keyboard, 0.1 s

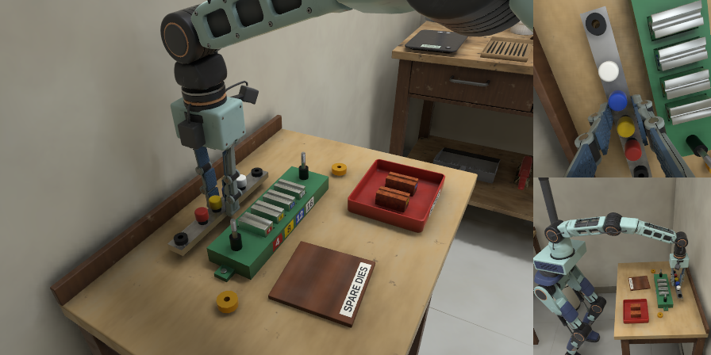R -106 424 571, 0 100 0, 84 0 -55, 30. Base. Camera 465, -4 56 83, 100 7 0

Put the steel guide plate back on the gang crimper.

> d6 r15 s1 x29
